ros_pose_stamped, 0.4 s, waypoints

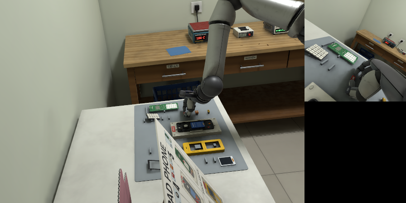R 412 -370 831, 37 -7 -93, -18 -98 0, 9, tips 14 24 90, 15 55 92, 5 37 62, -9 34 55. Base. Camera 696 491 1418, -16 -85 -50, -97 24 -9
pose: {position: {x: 0.4120, y: -0.3700, z: 0.8309}, orientation: {x: 0.978, y: -0.086, z: 0.189, w: 0.017}}
gripper: {position: 0.0087}
thumb: {thumb_x: 0.0143, thumb_y: 0.0243, thumb_z: 0.0902}
index: {index_x: 0.0147, index_y: 0.0545, index_z: 0.0919}
middle: {middle_x: 0.0053, middle_y: 0.0365, middle_z: 0.0622}
ring: {ring_x: -0.0085, ring_y: 0.0338, ring_z: 0.0554}
base: {forward: 0.0000, left: 0.0000, turn_left: 0.000}

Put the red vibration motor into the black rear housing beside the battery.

pose: {position: {x: 0.4121, y: -0.3696, z: 0.8308}, orientation: {x: 0.978, y: -0.086, z: 0.189, w: 0.017}}
gripper: {position: 0.0013}
thumb: {thumb_x: 0.0143, thumb_y: 0.0288, thumb_z: 0.0902}
index: {index_x: 0.0148, index_y: 0.0500, index_z: 0.0919}
middle: {middle_x: 0.0053, middle_y: 0.0366, middle_z: 0.0618}
ring: {ring_x: -0.0085, ring_y: 0.0338, ring_z: 0.0555}
base: {forward: -0.0001, left: 0.0001, turn_left: 0.000}
